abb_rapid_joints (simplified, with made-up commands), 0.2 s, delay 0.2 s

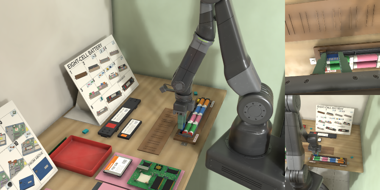R joints -21 32 127 -1 21 5, 335 34 50, 0 0 -100, 28 -96 0, 29. Torso joints 456. Base. Camera -291 1043 842, 56 -67 -49, -77 -64 -1
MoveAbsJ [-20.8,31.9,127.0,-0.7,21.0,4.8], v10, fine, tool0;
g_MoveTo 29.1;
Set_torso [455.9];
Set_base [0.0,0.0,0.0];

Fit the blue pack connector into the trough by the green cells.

MoveAbsJ [-20.7,34.0,127.2,-0.7,18.7,4.9], v50, fine, tool0;
g_MoveTo 20.2;
